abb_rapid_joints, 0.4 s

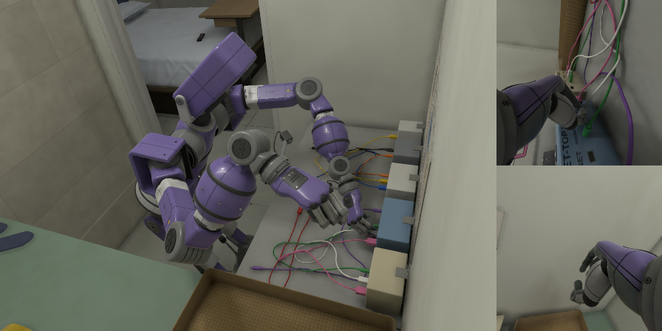R joints 114 51 -35 96 38 -97 45, 605 -368 448, 46 -6 -89, 78 -45 43, 10, tips 17 29 107, 18 65 108, 7 43 74, -10 41 66. L joints 124 21 -126 86 7 -10 40, 642 -29 56, 71 -5 -70, 2 100 -4, 2, tips 15 -35 124, 16 -59 126, 6 -45 63, -11 -44 55. Torso joints 399. Base. Camera 724 -865 1015, -39 68 -62, 91 38 -15
T_ROB_R: MoveAbsJ [114.0,51.3,-34.9,95.7,37.9,-96.6,45.0], vmax, fine, tool0;
T_ROB_R: g_MoveTo 10.1;
T_ROB_R: Set_thumb [17.5,28.9,106.7];
T_ROB_R: Set_index [17.5,64.9,107.6];
T_ROB_R: Set_middle [6.6,43.3,74.4];
T_ROB_R: Set_ring [-10.3,40.6,65.7];
T_ROB_L: MoveAbsJ [124.2,20.9,-125.8,85.5,7.2,-9.5,40.4], vmax, fine, tool0;
T_ROB_L: g_MoveTo 2.1;
T_ROB_L: Set_thumb [14.6,-34.9,124.2];
T_ROB_L: Set_index [16.3,-58.7,125.8];
T_ROB_L: Set_middle [6.5,-45.4,62.7];
T_ROB_L: Set_ring [-10.7,-43.7,55.5];
Set_torso [398.6];
Set_base [0.0,0.0,0.0];

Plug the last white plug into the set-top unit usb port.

T_ROB_R: MoveAbsJ [114.0,51.4,-34.8,95.7,38.0,-96.7,45.0], vmax, fine, tool0;
T_ROB_R: g_MoveTo 10.3;
T_ROB_R: Set_thumb [17.4,28.1,106.3];
T_ROB_R: Set_index [17.4,65.5,108.1];
T_ROB_R: Set_middle [6.6,43.3,74.6];
T_ROB_R: Set_ring [-10.3,40.7,64.9];
T_ROB_L: MoveAbsJ [124.3,21.2,-125.6,87.5,7.1,-12.0,40.3], vmax, fine, tool0;
T_ROB_L: g_MoveTo 0.0;
T_ROB_L: Set_thumb [19.3,-72.6,104.6];
T_ROB_L: Set_index [23.7,-20.3,103.6];
T_ROB_L: Set_ring [-10.2,-43.2,55.9];
Set_base [0.3,0.1,0.0];
